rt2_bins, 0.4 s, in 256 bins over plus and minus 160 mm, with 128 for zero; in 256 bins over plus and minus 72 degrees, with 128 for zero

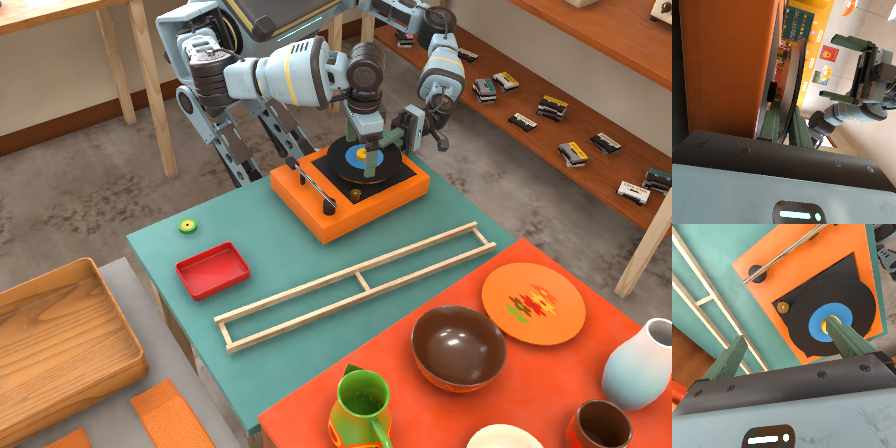R 614 -276 183, 0 0 -100, -85 53 0, 110. L 569 -129 87, -7 -100 0, 1 0 100, 14. Camera 1231 -1097 1030, -44 54 -72, 75 66 3

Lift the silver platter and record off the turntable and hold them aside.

0 128 128 128 128 128 128 0 128 128 139 128 128 128 255
